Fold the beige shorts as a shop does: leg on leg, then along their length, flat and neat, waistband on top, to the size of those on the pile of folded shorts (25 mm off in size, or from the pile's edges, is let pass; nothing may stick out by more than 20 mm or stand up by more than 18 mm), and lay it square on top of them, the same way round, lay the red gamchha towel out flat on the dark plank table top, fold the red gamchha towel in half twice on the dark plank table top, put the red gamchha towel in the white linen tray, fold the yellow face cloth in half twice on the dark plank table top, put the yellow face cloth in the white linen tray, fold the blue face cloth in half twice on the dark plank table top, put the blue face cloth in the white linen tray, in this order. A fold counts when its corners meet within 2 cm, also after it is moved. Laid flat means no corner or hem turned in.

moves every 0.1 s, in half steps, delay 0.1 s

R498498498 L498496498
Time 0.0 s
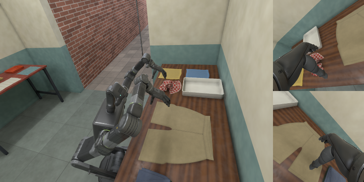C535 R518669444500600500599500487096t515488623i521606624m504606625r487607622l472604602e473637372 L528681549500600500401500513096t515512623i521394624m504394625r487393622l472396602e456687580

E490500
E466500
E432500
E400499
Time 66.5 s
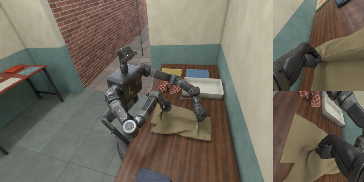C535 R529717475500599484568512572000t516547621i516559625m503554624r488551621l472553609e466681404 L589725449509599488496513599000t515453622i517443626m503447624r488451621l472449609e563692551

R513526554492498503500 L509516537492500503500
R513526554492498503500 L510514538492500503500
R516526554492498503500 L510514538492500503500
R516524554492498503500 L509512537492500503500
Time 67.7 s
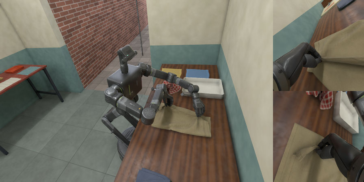C535 R539732506494594467563529572000t516548621i516559626m503554624r488551621l472553609e495686432 L596734470504596471495529596000t515453622i517443626m503447624r488451621l472449609e561701575

R507510533496498500500 L504506521494500502500
R504502517
hold
R497498499
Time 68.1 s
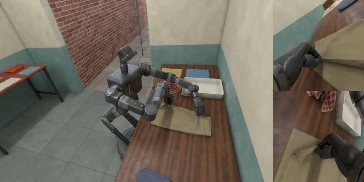C535 R540734512493593464562532571000t516548621i516559626m503554624r488551621l472553609e499685439 L597735473503595468494532594000t515453622i517443626m503447624r488451621l472449609e559702579

hold
hold
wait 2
R496498498
hold
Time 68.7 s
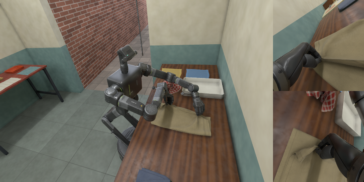C535 R540734512494593464562532571000t516548621i516559626m503554624r488551621l472553609e499685439 L597735473503595468494532595000t515453622i517443626m503447624r488451621l472449609e559702579

R496498498
hold
hold
R498498501 L497494499502500499500
L496490498505500497500
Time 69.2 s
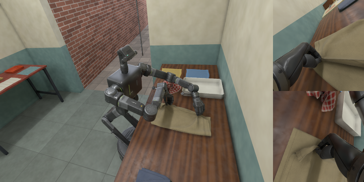C535 R540734512494593464562532571000t516548621i516559626m503554624r488551621l472553609e499685439 L597735473503595468494532595000t515453622i517443626m503447624r488451621l472449609e559702579

R499500506 L496484498507500496500
R500500507 L497482495510500496500
R498500508 L497480495510500496500
R500500507 L494480494510500496500
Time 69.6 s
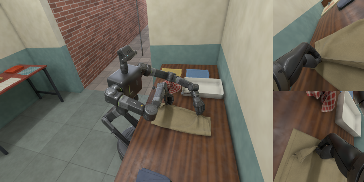C535 R541734513494593464562532571000t516548621i516559626m503554624r488551621l472553609e499685440 L597732473505596473495527596000t515453622i517443626m503447624r488451621l472449609e560700578

R498500508 L495480496510500496500
R498500508 L497480495511500495500
R498500508 L497480495511500495500
R500500507 L497480495511500495500
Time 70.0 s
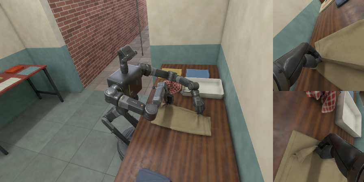C535 R541735514494593464562532571000t516548621i516559626m503554624r488551621l472553609e500686441 L596729472507598480496521598000t515453622i517443626m503447624r488451621l472449609e562697576

R498500508 L497480495510500496500
R498500508 L497480495510500496500
R498502508 L496480493510500496500
R498502508 L496480493511500495500
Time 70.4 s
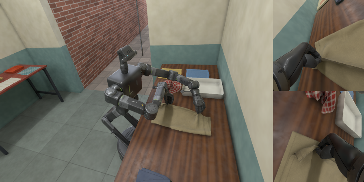C535 R541735516494593464562532571000t516548621i516559626m503554624r488551621l472553609e500686443 L596726472510599487496514599000t515453622i517443626m503447624r488451621l472449609e564694573

R498500508 L497482495510500496500
R497498507 L498486497506500498500
R496498505
L498494497502500499500
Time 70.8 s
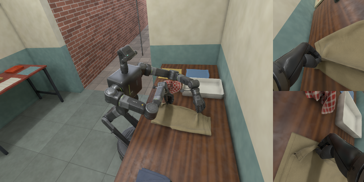C535 R542736517494593464562532571000t516548621i516559626m503554624r488551621l472553609e501686444 L596724471511599492496508600000t515453622i517443626m503447624r488451621l472449609e565691571

hold
hold
hold
R494500502 L501502502494500502500
L502512503489500502500
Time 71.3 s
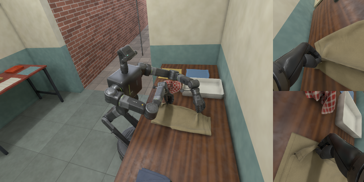C535 R542736517494593464563532571000t516548621i516559626m503554624r488551621l472553609e501686444 L596724471511599493496507600000t515453622i517443626m503447624r488451621l472449609e565691570

R495502503 L505522508483500504500
L506528510480498506500
R495502503 L508532512478498507500
L505532508480500506500
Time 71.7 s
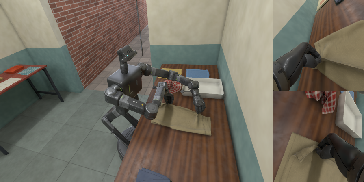C535 R542736517494593464562532571000t516548621i516559626m503554624r488551621l472553609e501686444 L596728472509598484496517599000t515453622i517443626m503447624r488451621l472449609e563695574

R496500500 L505526508482500505500
L504522510483500504500
R497500502 L504518510486500504500
L503514508490500504500
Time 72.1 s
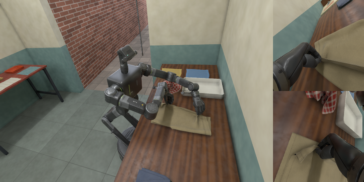C535 R542737517494593464562532571000t516548621i516559626m503554624r488551621l472553609e501687444 L597733474505596472495528596000t515453622i517443626m503447624r488451621l472449609e560701578

L502508506
L502502506i503520491
R499496503t502516492i504483494m501495498r500501500l500502500 L500498504t503482491i503516493m501504497r500498501l500498500
R500496504t500500499i504491497m501500500r500505500l500505500 L499498506t501498498i503508497m501499499r500494501l500495500
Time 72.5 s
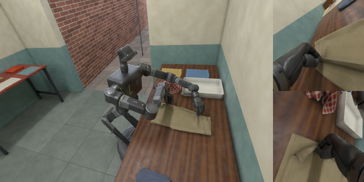C535 R542737517494593464562532571000t516548621i516559626m503554624r488551621l472553609e501687444 L598736475503595468495532595000t515453622i517443626m503447624r488451621l472449609e559703580

R502496506t498486503i503502499m501508501r500510500l500508500 L498498504t500514503i503496500m501492501r500489500l500490500
R502496506t497488503i502499499m500505501r500506500l500506500 L499498506t498511503i501500500m501496501r500494500l500495500
R502496506t497484502i501506500m500509501r500508500l500507500 L498498504t499516502i501494499m500491501r500492500l499491500
R502496503t499493501i501503501m500503501r500503500 L496498505t500506501i501498500m500497501r500497500l500496500
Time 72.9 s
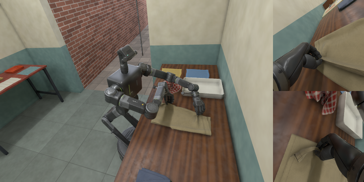C535 R542737519494593464562532572007t516537624i520559625m504559625r488559621l472560609e501687445 L598736476503595468495532595006t515462624i521442625m504442625r488442622l472441609e559703581

R502494503t500492500i500507500m500507500r500507500l500508500 L496498505t500507500i500493500m500493500r500493500l500492500
R499494503t501499500i500502500m500501500r500502500l500503500 L499496506t500501500i500497501m500498500r500497500l501497500
R498492504t500495500i500506500m500505500r500506500l500506500 L499494506t500506500i500493500m500494500r500493500l500493500
R497490502502500499500t500498500i500502500m500502500r500502500l500502500 L499492506502500499500t500501500i500499500m500499500r500498500l500498500
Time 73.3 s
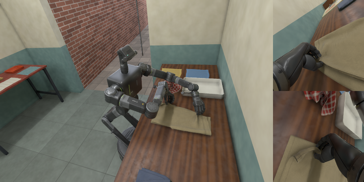C535 R543736519494593464562532572023t515528624i521565625m504566625r488566621l472568609e502686447 L598736477503595468495532595020t515471625i521436626m504435625r488435622l472433609e558703582

R497484502506500498500t500496500i500504500m500504500r500504500l500504500 L502486506505498497500t500505500i500496500m500496500r500495500l500495500
R494478502508500497500t500499500i500501500m500502500r500502500l500502500 L503480505508498495500t500501500i500499500m500499500r500499500l500499500
R491470501510500496500t500498500i500502500m500502500r500503500l500503500 L505472504510498494500t500504500i500496500m500497500r500497500l500497500
R491462501514500496500t500498500i500502500m500502500e498480478 L506468506513498491500t500501500i500499500r500499500l500499500
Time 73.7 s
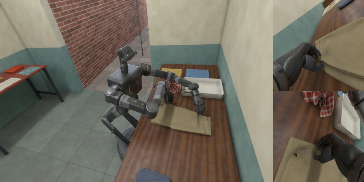C535 R543734520494594467563529572030t515525624i521569625m504569626r488570622l472572609e501686446 L599734479505595471494530595028t515475625i521432626m504432626r488430622l472429609e559701583

R489458502516500495500e498464471 L507464507515498490500t500502500i500498500m500498500r500498500l500498500
R488454500517500494500e497454466 L507460507517496489500
R487452501518500495500e495454465 L509454506520496490500e518460491
R486450500518502495500e490456466 L508456505520496490500e519460488
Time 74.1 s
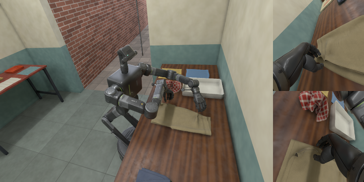C535 R541726521498597477563519575033t515523624i521571625m504571626r488572622l472573609e501680440 L601727480511597480494521598032t515477625i521430626m504429626r488429622l472427609e562696582

R488456500516500495500e490470473 L508458505517498489500
R488466500514500496500 L502470503512498492500
R493480500 L501482502507498496500
hold
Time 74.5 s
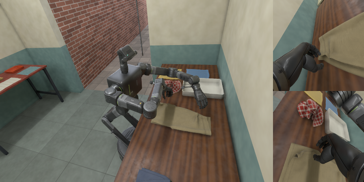C535 R540718521501599487564509576034t515523624i521571625m504571626r488572622l472573609e499674434 L603720482518598491493510599032t515477625i521429626m504429626r488428622l472427609e565689580

hold
hold
hold
R485502498502496499500t500499500r500501500l500501500 L502498489502502499500t500501500i500499500m500499500l500499500
R468508499504492495500i500501500m500501500 L508500476504506500500t500502500m500498500r500499500
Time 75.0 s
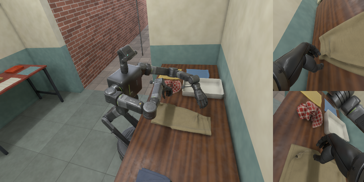C535 R539717522501599489564508576034t515523624i521571625m504571626r488572622l472573609e499674434 L604720482518598493493509599032t515477625i521429626m504429626r488428622l472427609e565689579

R452516495507488493500l500501500 L516506461506508498500i500499500
R444522493509488492500t500499500i500501500r500501500l500501500 L519510452505508497500i500499500r500499500l500499500
R445530495508488495500 L520516454505506497500
R453534497507490496500 L516522461505506497500
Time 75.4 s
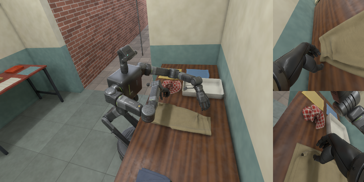C535 R532720521506600493559502581035t515522624i521572625m504572626r488573622l472574609e495679429 L607721476519598495497506600035t514479625i521428626m504428626r488427622l472426609e566688571

R467538497504492495500 L509528473
R477542498 L504532481501502497500
R486548497 L500542486
R491550496 L498546489
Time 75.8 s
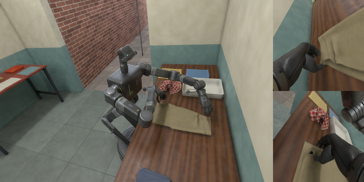C535 R525728521509600497555498584036t514522624i521572625m504572626r488573622l472575609e490685425 L609727470520598497500503600036t514479625i521428626m504427626r488427622l472425609e565689562

R493544497 L496546493
R496534498 L495536496
R497518499500500500500 L497518499
L497506499
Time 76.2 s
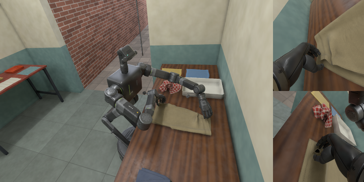C535 R524737520509600497554498584036t514522624i521572625m504572626r488573622l472575609e487691425 L610736468520598497500503600036t514479625i521428626m504427626r488427622l472425609e564693561

hold
hold
R499500498 L498498501496500500500
R501500497r500499500 L498498501489500502500
R502502499 L498498504484500505500
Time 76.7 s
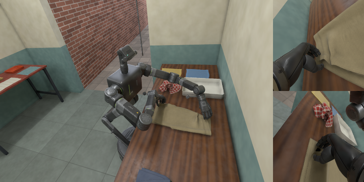C535 R524738520509600497554498584036t514522624i521572625m504572626r488573622l472575609e487692425 L609737468520598496500504600036t514479625i521428626m504427626r488427622l472425609e564694561

R502502499t501501500m500499500r500497500l500498500 L497498502483500506500t501499500i500501500m500501500r500501500l500501500
R502502499i500499500r500499500l500499500 L497500502483500506500
R501500497t500502500i500498500m500498500r500499500l500498500 L496500500486500504500t500498500i500502500m500503500r500502500l500502500
Rt500507499i500496499m500498499r500495500l500494500 L498500501489500502500t500495499i500503499m500502499r500506500l500506500
